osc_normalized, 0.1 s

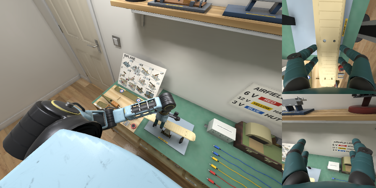R 444 -306 588, 94 18 -29, 17 -98 -5, 112, tips 19 -66 131, 19 66 131, -19 66 131, -19 -66 131. L 394 72 123, -1 -2 -100, -100 -9 1, 52, tips 19 32 131, 19 -36 131, -19 -37 131, -19 32 131. Base. Head 33 52. Camera 116 39 729, 52 34 -79, 54 -84 0

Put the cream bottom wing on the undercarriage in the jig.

[0.000, 0.000, 0.000, 0.000, 0.000, 0.000, -1.00, 0.000, 0.000, 0.000, 0.000, 0.000, 0.000, 0.000, 0.000, 0.000, 0.000, 0.000, 0.000, 0.002, -0.027, -0.048, 0.009, 0.000, -0.018, 0.33, 0.000, 0.000, 0.000, 0.000, 0.000, 0.000, 0.000, 0.000, 0.000, 0.000, 0.000, 0.000, 0.000, 0.000, 0.000, 0.000, 0.000]
